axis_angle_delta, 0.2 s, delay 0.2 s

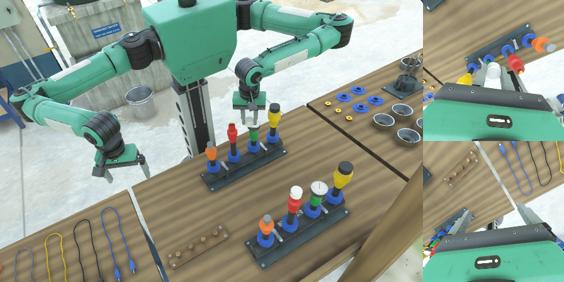R 490 -462 321, 1 1 -100, -41 -91 -1, 108. L 469 1 292, 0 0 -100, -61 -79 0, 31. Base. Camera 1093 -414 983, -64 26 -72, 48 87 -11

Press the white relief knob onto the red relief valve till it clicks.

right position: 0.0 0.0 0.1
left position: -3.6 -5.1 4.4; rotation: -0.02 0.16 0.99 1.5; gripper: 2.1
base: 0.0 0.0 0.0
